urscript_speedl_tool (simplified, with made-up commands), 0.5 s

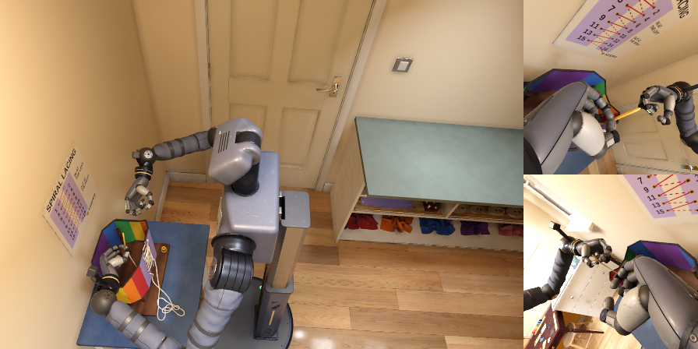R -331 1191 730, 57 20 -80, -81 27 -52, 6, tips 18 32 106, 18 63 108, 6 43 74, -10 40 66, -21 39 59. L -375 1217 612, 51 13 85, 82 -38 -43, 0, tips 18 -37 106, 19 -52 108, 6 -44 65, -10 -42 58, -22 -41 52. Base. Camera 1600, 6 79 61, 100 -7 0

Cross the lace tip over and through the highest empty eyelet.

right: speedl(in_tool([-0.029, -0.032, 0.020, -0.15, 0.68, 0.74]), a=5)
right: rq_move(238)
right: set_thumb([0.000, 0.000, 0.000])
right: set_index([0.000, 0.000, 0.000])
right: set_middle([0.000, 0.000, 0.000])
right: set_ring([0.000, 0.000, 0.000])
right: set_little([0.000, 0.000, 0.000])
left: speedl(in_tool([-0.006, -0.033, 0.007, -0.36, -0.84, 0.48]), a=5)
left: rq_move(255)
left: set_thumb([0.000, 0.000, 0.000])
left: set_index([0.000, 0.000, 0.000])
left: set_middle([0.000, 0.000, 0.000])
left: set_ring([0.000, 0.000, 0.000])
left: set_little([0.000, 0.000, 0.000])
set_base([0.000, 0.000, 0.000])
